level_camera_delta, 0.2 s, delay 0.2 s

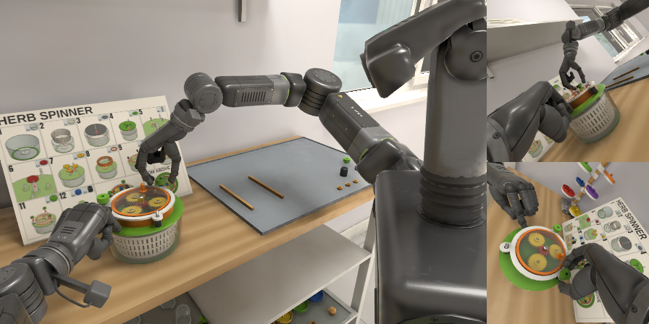R -185 336 660, 1 100 0, -100 1 -9, 31, tips 15 24 124, 24 70 125, 6 70 125, -10 41 65, -22 40 58. L -239 371 505, 12 64 76, -10 77 -63, 0, tips 21 -44 80, 17 -50 125, 6 -44 74, -10 -40 66, -22 -39 60. Base. Camera 467, 1 40 92, 100 -2 0

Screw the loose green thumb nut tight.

R500502502500406500501t500500500i500501500m500500499r500500499l500500500 L500505501499500500500t500500500i500500499m500500500r500499500l500500500 B500500500
